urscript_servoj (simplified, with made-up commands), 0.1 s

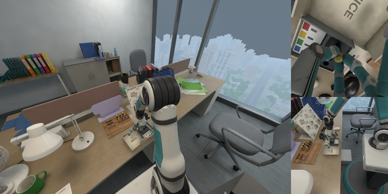R joints 12 19 124 1 36 0, 480 -89 827, 2 1 -100, 97 -23 1, 11, tips 0 -13 146, 102 -33 138, 7 10 147, -9 11 147, -101 -33 138. Torso joints 589. Base. Camera 16 141 1550, 68 -42 -60, -52 -85 0
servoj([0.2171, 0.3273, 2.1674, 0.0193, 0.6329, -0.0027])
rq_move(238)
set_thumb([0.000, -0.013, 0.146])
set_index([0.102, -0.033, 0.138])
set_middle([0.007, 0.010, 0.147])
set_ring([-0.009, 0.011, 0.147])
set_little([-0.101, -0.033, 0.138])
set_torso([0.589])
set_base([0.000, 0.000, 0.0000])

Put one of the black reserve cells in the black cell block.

servoj([0.2179, 0.3350, 2.1659, 0.0198, 0.6270, -0.0038])
rq_move(255)
set_thumb([0.000, -0.009, 0.145])
set_middle([0.005, 0.006, 0.145])
set_ring([-0.007, 0.009, 0.146])
set_little([-0.102, -0.033, 0.138])
